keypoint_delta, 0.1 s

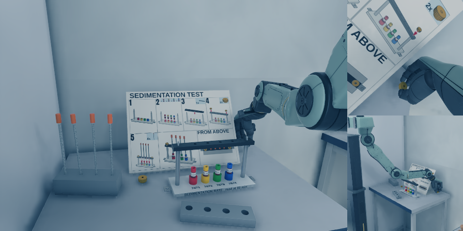R 299 346 852, 16 98 8, -24 -4 97, 19, tips 20 36 148, 31 75 150, 8 74 150, -13 48 76. Base. Camera 394, 0 27 96, 100 -2 0

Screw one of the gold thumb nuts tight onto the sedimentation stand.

R504473476496500515503501485t501511497i499493498m500495497r500500497 B500500500
